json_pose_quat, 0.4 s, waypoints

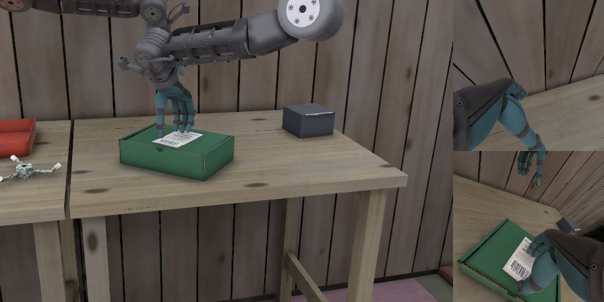R 125 -157 96, -8 4 -100, 90 -43 -9, 61, tips 15 9 124, 21 84 125, 4 85 126, -13 85 122. L 436 -145 180, -2 -37 -93, -93 -34 16, 96, tips 15 12 123, 21 -106 124, 4 -106 125, -12 -107 122. Base. Camera -1024 -277 458, 94 -2 -34, -1 -100 3
{"right": {"position": [0.125, -0.157, 0.096], "rotation": [0.037, -0.845, -0.533, 0.023], "gripper": 0.061, "thumb": [0.015, 0.009, 0.124], "index": [0.021, 0.084, 0.125], "middle": [0.004, 0.085, 0.126], "ring": [-0.013, 0.085, 0.122]}, "left": {"position": [0.436, -0.145, 0.180], "rotation": [0.161, 0.812, -0.553, 0.096], "gripper": 0.096, "thumb": [0.015, 0.012, 0.123], "index": [0.021, -0.106, 0.124], "middle": [0.004, -0.106, 0.125], "ring": [-0.012, -0.107, 0.122]}, "base": [0.000, 0.000, 0.000]}

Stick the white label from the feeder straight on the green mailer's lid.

{"right": {"position": [0.149, -0.168, 0.089], "rotation": [0.006, -0.846, -0.533, 0.004], "index": [0.021, 0.085, 0.125], "middle": [0.004, 0.085, 0.125], "ring": [-0.013, 0.085, 0.121]}, "left": {"position": [0.437, -0.145, 0.180], "middle": [0.004, -0.106, 0.126], "ring": [-0.012, -0.106, 0.122]}}
